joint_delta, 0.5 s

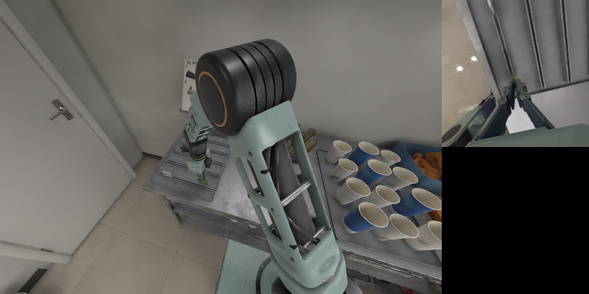R joints -54 34 -5 110 5 35 -43, 330 355 943, 0 1 -100, 100 -3 0, 5. Torso joints 434. Base. Head 17 47. Camera -4 159 1570, 65 20 -73, 29 -96 0

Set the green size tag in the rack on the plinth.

R708446528549528492286495 B500500500
